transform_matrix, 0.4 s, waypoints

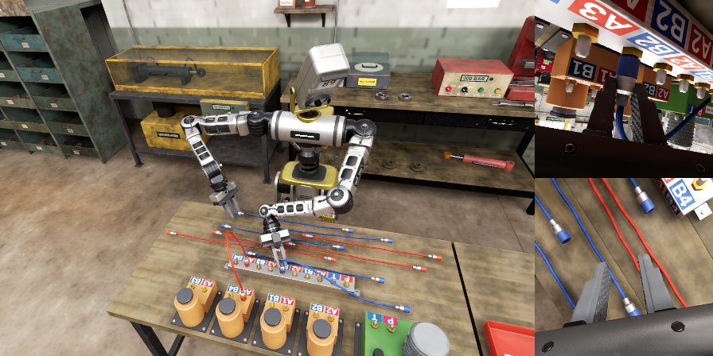R 345 -245 961, 13 38 -92, 95 -31 0, 29. L 485 -5 881, 71 45 -55, -54 84 0, 16. Base. Camera 1146 199 1838, -74 -27 -62, -29 95 -6
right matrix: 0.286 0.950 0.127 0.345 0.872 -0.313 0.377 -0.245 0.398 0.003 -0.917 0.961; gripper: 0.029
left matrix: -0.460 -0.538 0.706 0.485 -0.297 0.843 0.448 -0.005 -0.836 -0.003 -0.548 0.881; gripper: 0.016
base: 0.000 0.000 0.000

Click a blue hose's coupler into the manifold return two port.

right matrix: 0.287 0.950 0.124 0.348 0.875 -0.313 0.370 -0.246 0.390 0.002 -0.921 0.960
left matrix: -0.504 -0.533 0.680 0.483 -0.313 0.846 0.432 -0.005 -0.805 0.005 -0.593 0.858; gripper: 0.000
